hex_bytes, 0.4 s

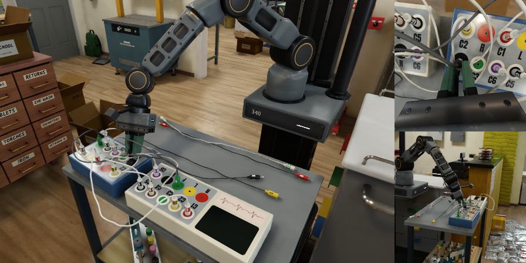R -178 441 615, -12 89 -44, -96 1 28, 11. Base. Camera 1372, 0 53 85, 100 -1 0

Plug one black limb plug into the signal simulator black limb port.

7A5801896800800800EC8800800800
